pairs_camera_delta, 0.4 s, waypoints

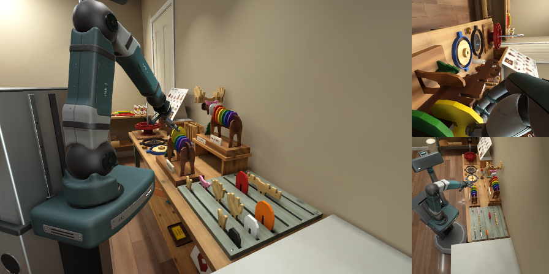R -149 -41 1016, 58 65 49, -47 -22 85, 4, tips 16 35 124, 24 55 125, 7 54 126. Base. Camera 1254, 3 -96 -26

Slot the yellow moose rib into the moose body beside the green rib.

position x=+0 y=+16 z=+4 rotation rx=+0.0 ry=-0.1 rz=+0.1 grip=-4 thumb thumb_x=+1 thumb_y=+11 thumb_z=-3 index index_x=-1 index_y=-5 index_z=-1 middle middle_x=-1 middle_y=-6 middle_z=-3 | base forward=+0 left=+0 turn_left=-0.1
